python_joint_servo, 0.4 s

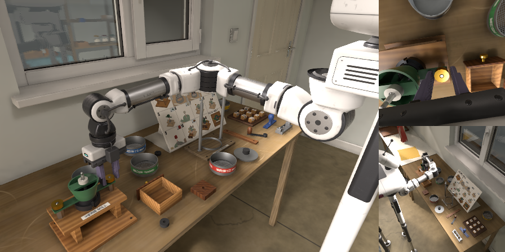R joints 1 96 -97 85 -83 84 78, 677 379 121, -1 0 -100, 8 -100 0, 35. Torso joints 645. Base. Camera 108 648 590, 61 -66 -45, -73 -69 2
arm.servo_j([0.022, 1.679, -1.692, 1.482, -1.444, 1.460, 1.368])
arm.gripper.move(0.035)
torso.move(0.645)
base.move(0.000, 0.000, 0.000)

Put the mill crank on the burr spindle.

arm.servo_j([0.151, 1.748, -1.642, 1.644, -1.392, 1.486, 1.526])
